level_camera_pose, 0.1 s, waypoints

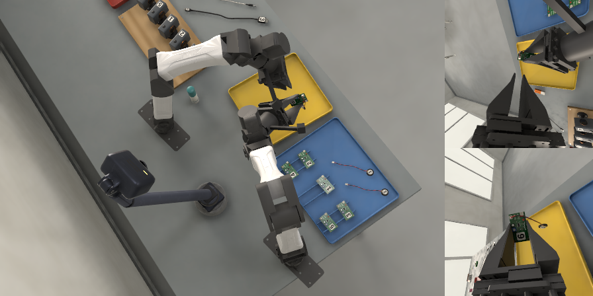R 25 1676 646, 56 37 74, 40 67 -63, 29. L -6 1570 650, 45 89 9, -88 46 -7, 14. Camera 1834, -11 95 29, 99 12 0
R506919412556537574540567437029 L498893413545589509412546493014

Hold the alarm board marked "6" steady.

R506919412555537575542564436019 L499892412546589509412546492014
